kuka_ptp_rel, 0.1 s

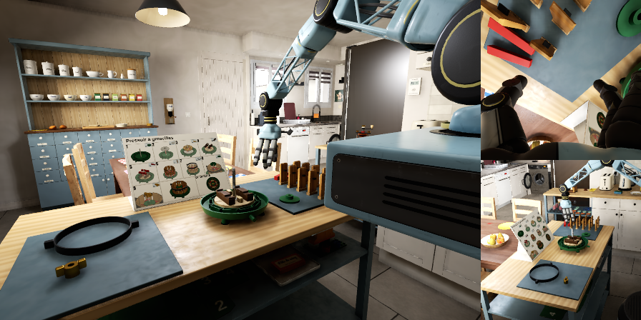R joints 30 59 15 70 -16 54 -133, 836 -304 129, -1 1 -100, -51 86 1, 129, tips 0 -77 176, 30 124 157, 0 75 178, -30 125 157. Torso joints 610. Camera 8 475 360, 79 -58 -19, -59 -81 -2

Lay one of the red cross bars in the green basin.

PTP_REL {A1 0.43, A2 2.64, A3 -0.61, A4 -4.89, A5 0.80, A6 1.96, A7 1.65}
GRIP(129.7)
